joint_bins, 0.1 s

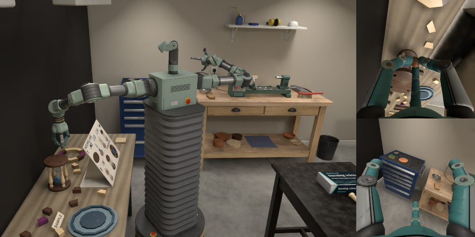R joints 94 114 -65 138 -139 57 -37, 385 -513 587, 96 -19 -19, -24 -92 -29, 142, tips 0 -82 147, 71 41 147, -71 41 147. L joints 64 113 -94 90 -99 73 -113, 149 700 209, 0 0 -100, 40 -92 0, 13, tips 0 14 146, 13 -7 146, -13 -7 146. Torso joints 498. Base. Camera -1510 1016 1014, 76 -53 -37, -56 -83 4

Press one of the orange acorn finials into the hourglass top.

128 128 127 128 128 128 128 255 128 128 128 128 128 128 128 128 128 131 130 123 113 134 130 113 1 128 128 128 128 128 128 128 128 128 129 128 128 128
